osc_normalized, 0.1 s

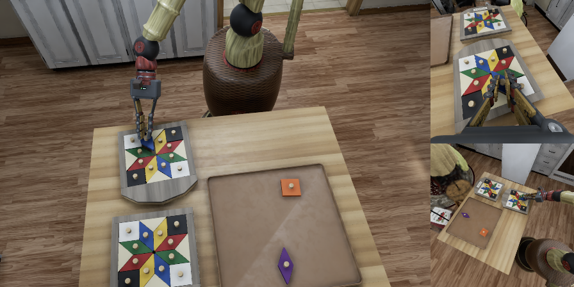R 542 -303 82, 71 1 -70, 2 -100 0, 13. Base. Camera 1160 16 1025, -54 -7 -84, -11 99 -1

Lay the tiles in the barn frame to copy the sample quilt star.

[0.002, 0.002, -0.014, -0.006, 0.000, 0.000, 1.00, 0.000, 0.000, 0.000]
